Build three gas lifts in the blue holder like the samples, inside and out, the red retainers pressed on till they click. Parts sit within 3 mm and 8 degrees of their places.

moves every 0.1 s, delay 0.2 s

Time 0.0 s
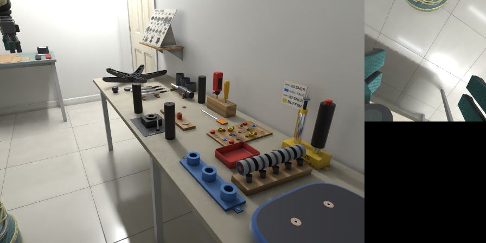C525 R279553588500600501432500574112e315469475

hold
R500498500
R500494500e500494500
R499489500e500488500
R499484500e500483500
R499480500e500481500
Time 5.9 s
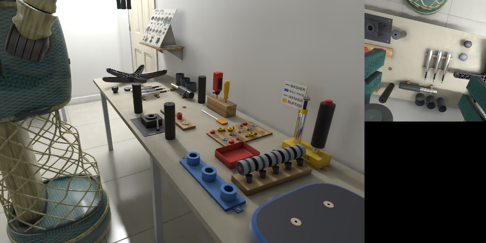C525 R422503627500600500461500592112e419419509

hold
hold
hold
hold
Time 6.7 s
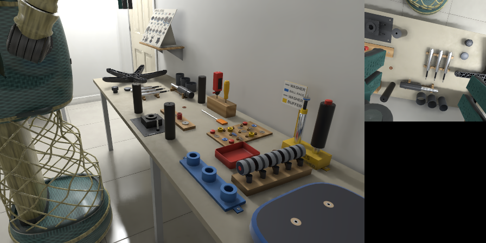C525 R422503627499600501461499592111e419420509

R492510513504499506500e506504506
R489511516505500508500e508506507
R489513519506500510500e509507508
R488514522508500511500e510507509
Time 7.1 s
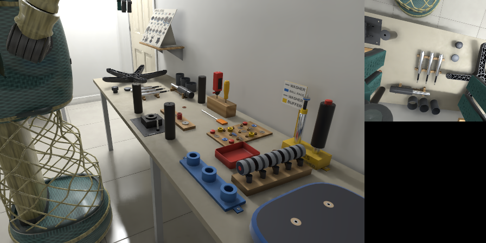C525 R418507633490599507461490592112e421421512

R487514525509501512500e512509510
R486515528510502513500e514511512
R487515531511504514500e515512513
R488515534512505515500e516513514
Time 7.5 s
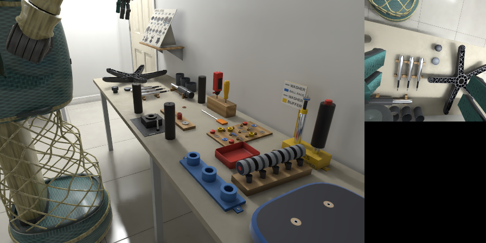C525 R413514644473594519465472589111e426425517

R490514536512507515500e516515515
R494514538512509514500e517517515
R498516539513511514500e518519516
R502517541513513513500e518520517
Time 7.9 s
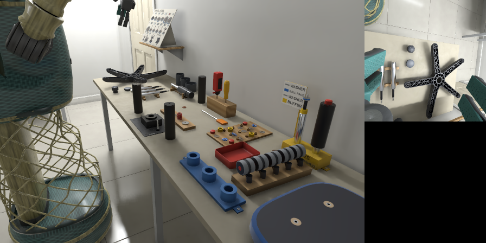C525 R408520659456581538483451585111e433431524

R508519541512515512500e518521517
R514522540511518511500e519523518
R520527537509521510500e519524518
R525531534507523508500e518526518
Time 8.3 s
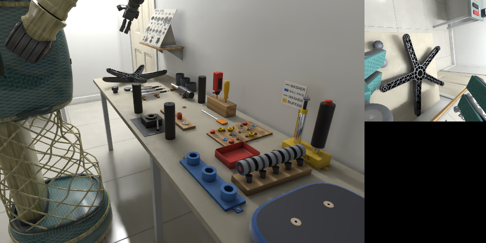C525 R411529677454564561512436576111e440440533

R531533532505525507500e518527518
R536530531503527508500e518528517
R541522529501530510500
R546514526500533512500
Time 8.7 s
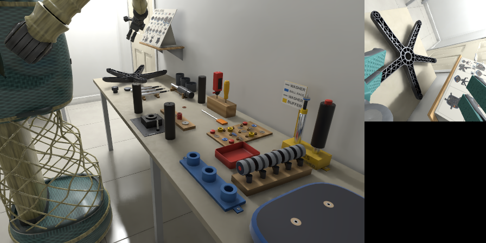C525 R424542692472554579546435561112e448452542

R549508521499535514500e516526507
R549508516498536516500e516526506
R548512509496536517500e516527505
R546516502494535517500e517529504
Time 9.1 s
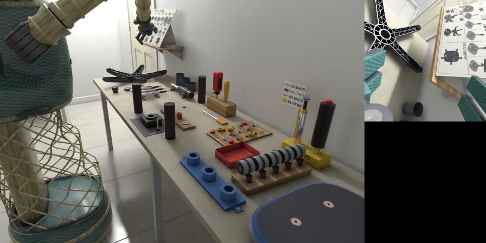C525 R445547702503553585582450528111e454462546

R540522493492534518500e515528504
R533526487490533519500e513527505
R526528483489531519500e512526505
R519530479487528519500e510524505
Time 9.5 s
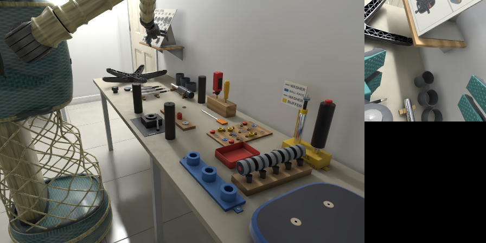C525 R463557700526567569596477486112e460474548

R511530474486527520500e509523505
R503528473485525520500e508523505
R497525472484522519500e507522505
R490523472483520519500e507523505
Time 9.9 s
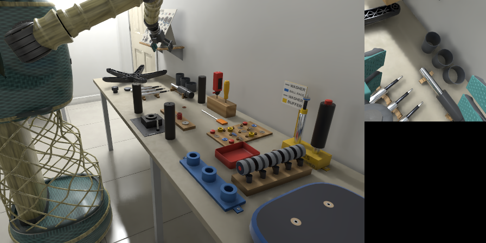C525 R468569689526587542587499450112e464485549

R486519472483517519500e506521504
R484515473484515519500e506521502
R482511474484513518500e505520503
R481506476484511517500e504519504
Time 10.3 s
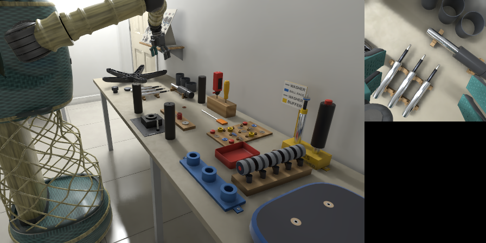C525 R463578677506599515569507428112e467494551

R481503478485509516500e504519504
R481500480486508515500e504519503
R483498482487506514500
R485497484489504513500
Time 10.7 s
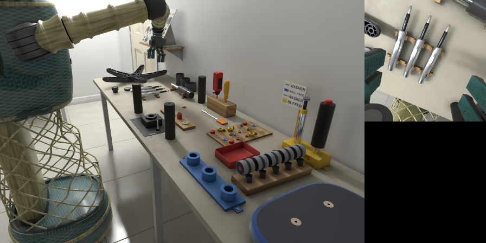C525 R454580667483598494557505418112e469502552

R487495487490504512500
R489494488491503510500
R491495490493502509500e502511501
R493495492494501507500e502511501
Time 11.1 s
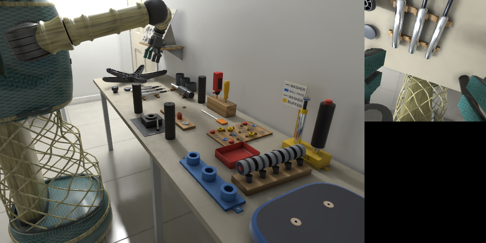C525 R448578661465592481551502414112e470506552

R495496494495501505500
R496498497497501504500
R498499498
hold
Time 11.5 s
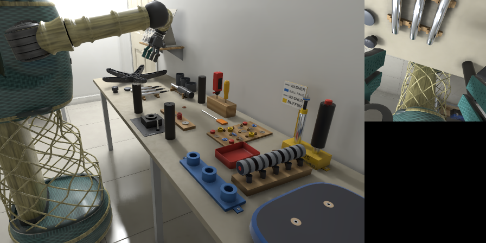C525 R446577658457587476550500413111e471510552

hold
hold
hold
R500500501
R500503505500500499500
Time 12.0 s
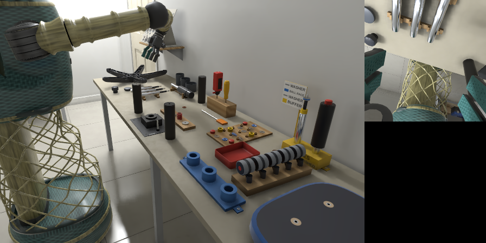C525 R446577658457587476550500413111e471510552

R501508511501500498460
R502523517503500495460
R504538521505500491460
R505547522506500488460
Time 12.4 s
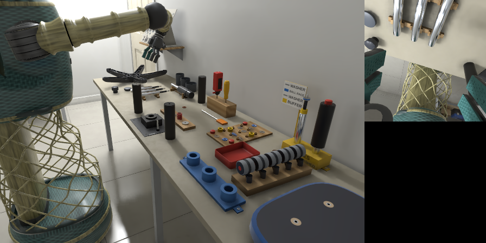C525 R446581662460589477550500413100e469511556

R504550522507500488470
R503551522508500488500
R504550520507500488500
R503542514505500491500
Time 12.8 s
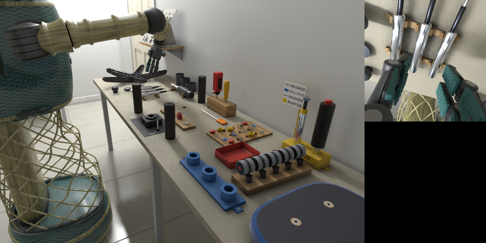C525 R448603672476596486550500413046e466518563

R501530509504500494500
R501516504
hold
hold
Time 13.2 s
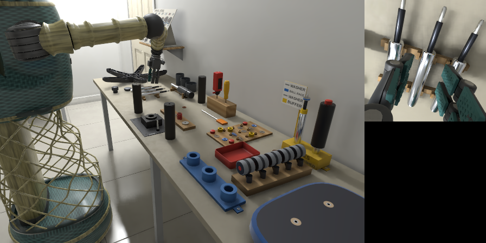C525 R449617677485598491550500413046e465523567

hold
R491507494
R483515489500501500500
R479519487
R480521488
